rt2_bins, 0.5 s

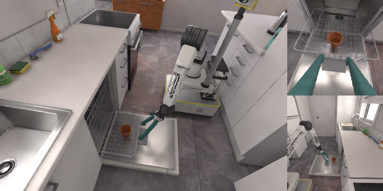R 531 718 276, 42 0 -91, 0 -100 0, 132. Camera 501 1442 1472, 5 -71 -71, -99 -13 7

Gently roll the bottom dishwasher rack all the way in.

0 199 127 127 128 128 128 78
